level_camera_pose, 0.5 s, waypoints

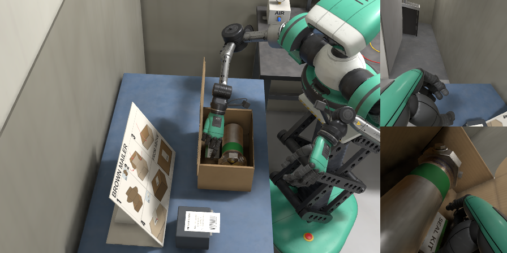R 95 1392 1260, -20 98 1, -6 0 -100, 70, tips 15 -11 123, 15 105 124, 6 44 74, -10 39 64, -21 39 59. L 281 1061 866, -77 63 -2, -3 0 100, 31, tips 15 -24 124, 21 -70 125, 4 -70 126, -12 -71 122, -27 -73 109. Base. Camera 1433, 0 71 70, 100 -1 0
R524848565480598501494500400070t500500500i500500500m500500500r500500500l500500500 L570765467423563498497500600031t500500500i500500500m500500500r500500500l500500500 B500500500

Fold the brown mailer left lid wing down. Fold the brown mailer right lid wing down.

R530817567480598503486500401071r500501501l501500500 Li500501500m500501500
